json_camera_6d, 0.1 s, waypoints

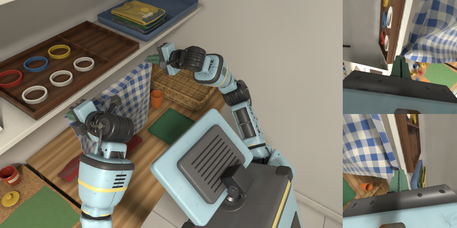R -84 -220 928, -79 -15 60, -26 -80 -54, 2. L -301 4 703, -78 -15 61, 27 80 54, 2. Base. Camera 1867, 7 -67 -74
{"right": {"position": [-0.084, -0.220, 0.928], "rotation": [-0.559, 0.583, -0.589, -0.260, -0.799, -0.543], "gripper": 0.002}, "left": {"position": [-0.301, 0.004, 0.703], "rotation": [0.567, -0.581, 0.583, 0.266, 0.800, 0.539], "gripper": 0.002}, "base": [0.000, 0.000, 0.000]}

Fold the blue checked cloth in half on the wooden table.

{"right": {"position": [-0.087, -0.194, 0.932], "rotation": [-0.560, 0.581, -0.591, -0.287, -0.805, -0.520], "gripper": 0.000}, "left": {"position": [-0.308, 0.034, 0.704], "rotation": [0.568, -0.580, 0.584, 0.309, 0.808, 0.502], "gripper": 0.001}, "base": [0.000, 0.001, 0.000]}
